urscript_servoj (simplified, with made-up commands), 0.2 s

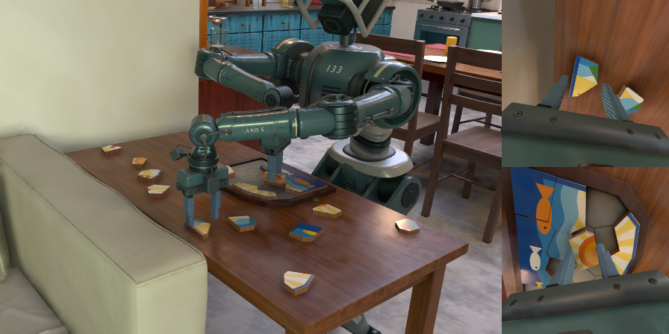R joints 96 1 -97 103 -86 82 -22, 324 80 51, 0 1 -100, 84 55 1, 37. L joints 91 22 -99 52 96 -84 -57, 614 195 36, -1 -1 -100, -100 -6 1, 57. Torso joints 217. Base. Camera 1193 1205 605, -54 -77 -35, -83 56 5
right: servoj([1.6716, 0.0219, -1.6959, 1.7934, -1.5050, 1.4243, -0.3896])
right: rq_move(169)
left: servoj([1.5878, 0.3825, -1.7244, 0.9024, 1.6842, -1.4659, -1.0033])
left: rq_move(123)
set_torso([0.217])
set_base([0.000, 0.000, 0.0000])

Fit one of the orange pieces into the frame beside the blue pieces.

right: servoj([1.6717, 0.0210, -1.6963, 1.7929, -1.5046, 1.4251, -0.3899])
right: rq_move(181)
left: servoj([1.5871, 0.3819, -1.7247, 0.8991, 1.6839, -1.4669, -1.0062])
set_base([0.000, 0.000, -0.0007])
